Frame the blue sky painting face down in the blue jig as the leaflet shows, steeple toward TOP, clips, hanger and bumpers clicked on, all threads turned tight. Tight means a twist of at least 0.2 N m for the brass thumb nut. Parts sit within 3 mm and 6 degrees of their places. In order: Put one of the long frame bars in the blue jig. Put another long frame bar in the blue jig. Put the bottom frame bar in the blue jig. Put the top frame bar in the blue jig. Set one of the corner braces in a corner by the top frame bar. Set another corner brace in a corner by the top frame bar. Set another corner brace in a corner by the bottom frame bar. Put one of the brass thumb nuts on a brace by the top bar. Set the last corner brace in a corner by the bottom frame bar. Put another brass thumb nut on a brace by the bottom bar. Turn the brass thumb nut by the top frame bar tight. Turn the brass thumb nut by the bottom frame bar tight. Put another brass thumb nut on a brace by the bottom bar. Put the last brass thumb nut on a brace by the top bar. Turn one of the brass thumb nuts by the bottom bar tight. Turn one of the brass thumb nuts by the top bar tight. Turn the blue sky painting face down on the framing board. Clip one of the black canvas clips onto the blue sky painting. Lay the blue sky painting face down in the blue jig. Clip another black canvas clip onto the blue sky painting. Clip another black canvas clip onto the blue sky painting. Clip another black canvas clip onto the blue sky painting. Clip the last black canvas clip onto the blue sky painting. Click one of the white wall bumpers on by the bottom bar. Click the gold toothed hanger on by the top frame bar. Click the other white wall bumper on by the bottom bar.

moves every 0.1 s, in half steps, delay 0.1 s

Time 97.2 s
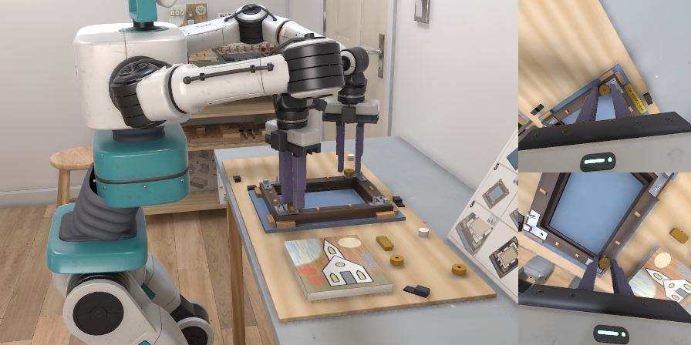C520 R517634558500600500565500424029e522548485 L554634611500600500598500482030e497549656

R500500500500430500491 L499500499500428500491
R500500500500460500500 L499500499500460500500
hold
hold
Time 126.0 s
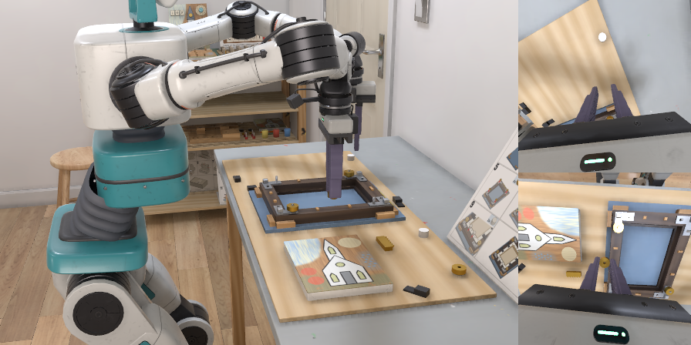C520 R536626557500600500493500600024e520541486 L557628638500600500599500489032e490547670

R442500600501498499500
R442500600501498499500
R441500598501496501500
R441500598
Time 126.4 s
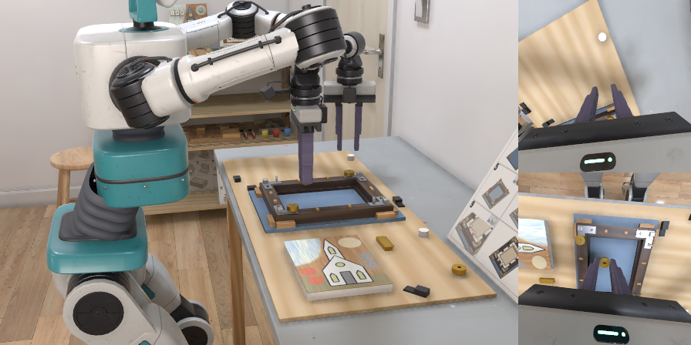C520 R523626579500600500491500600024e524538507 L557628638500600500599500489032e490547670

R443500593
R453504577501498499500
R466506559
R481508531
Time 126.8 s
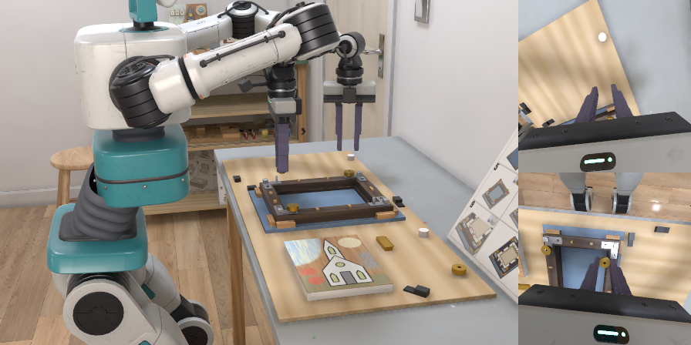C520 R511627599500600500489500599024e523539528 L557628638500600500599500489032e490547670

R494510509
hold
hold
R500500500 L499500501
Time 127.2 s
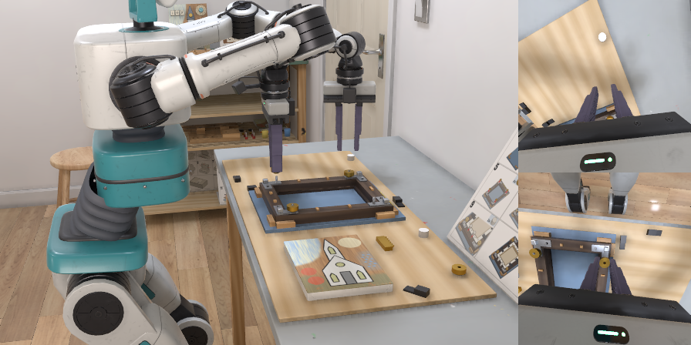C520 R509629603500600500489500599024e523540532 L557628638500600500599500489032e490547670

hold
hold
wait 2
R501502501
R501504501
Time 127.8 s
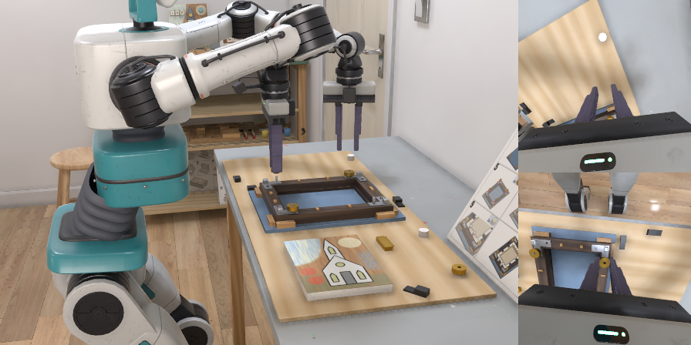C520 R509629603500600500489500599024e523540532 L557628638500600500599500489032e490547670

R501508501
R500508500
R500510500
R500512500
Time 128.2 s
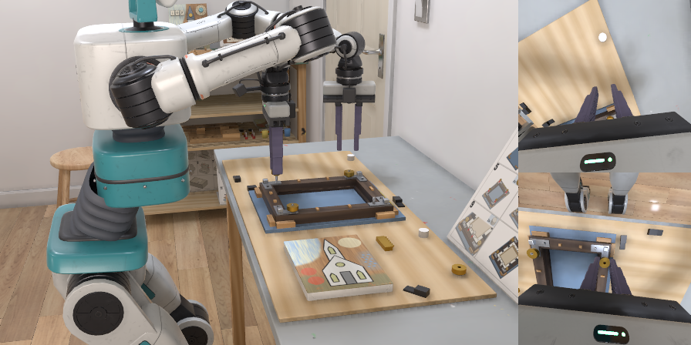C520 R509630603500600500489500599024e523541532 L557628639500600500599500489032e490547670

R500512500
R500512500
R500510500
R500508500
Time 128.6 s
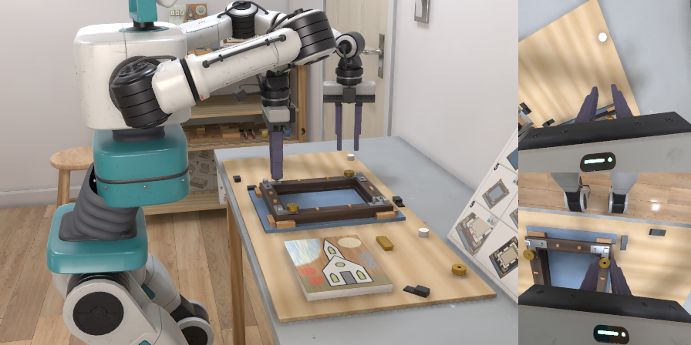C520 R509633603500600500489500599024e523542533 L557628638500600500599500489032e490547670

R500506500
hold
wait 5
R500502500500524500500
R500502500500550500500
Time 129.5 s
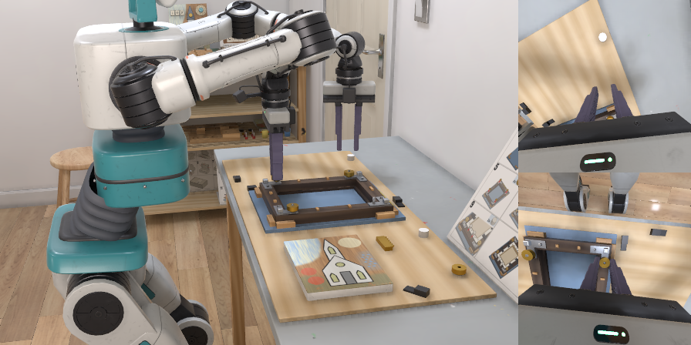C520 R509634603500600500489500599024e523543533 L557628638500600500599500489032e490547670

R500502500500572500500e493482504
R500502500500584500500
R500502500500578500500
R500502500500560500510
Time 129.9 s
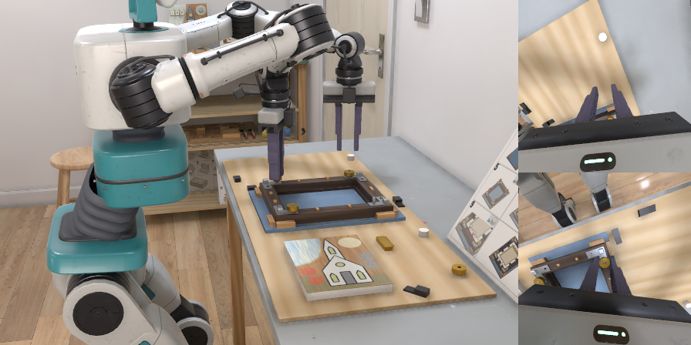C520 R509634603500600500537500593024e522539534 L557629638500600500599500489032e490547670

R500502500500534500508
hold
hold
hold
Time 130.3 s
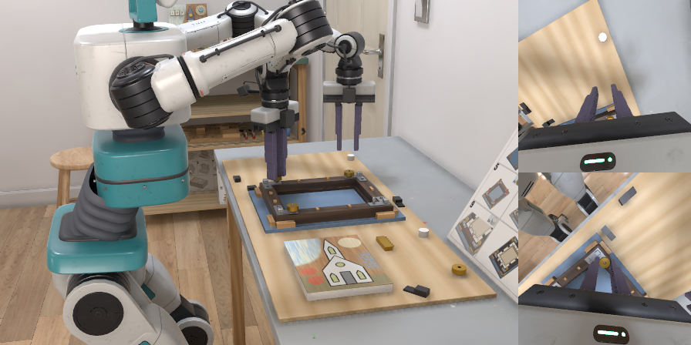C520 R509634603500600500562500578024e521538534 L557628638500600500599500489032e490547670

hold
R500498500
R501486499
R507472493500494500506
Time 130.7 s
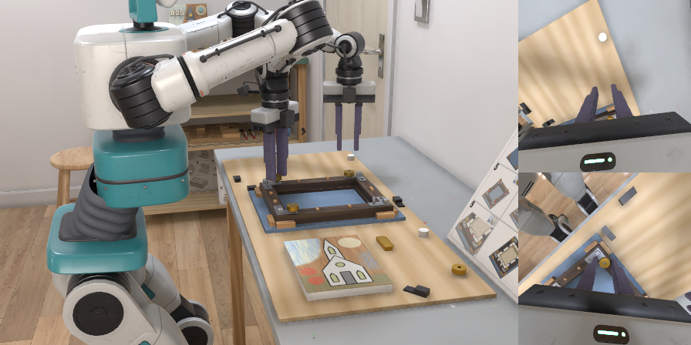C520 R509634603500600500562500579032e521538534 L557628638500600500599500489032e490547670

R531474463500462500500
R556482431500428500500
R569492411501410501500
R572498406500404500500
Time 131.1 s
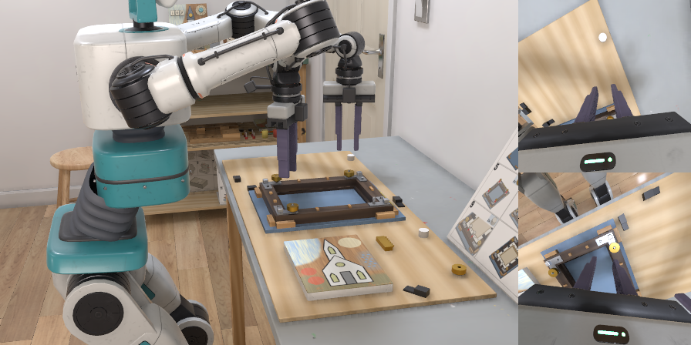C520 R518629593500600501530499595038e523537524 L557628638500600500599500489032e490547670

R573502404499404499500
R575500406497404500500
R574500407499402501500e492518417
R575500408500402500500e486516422
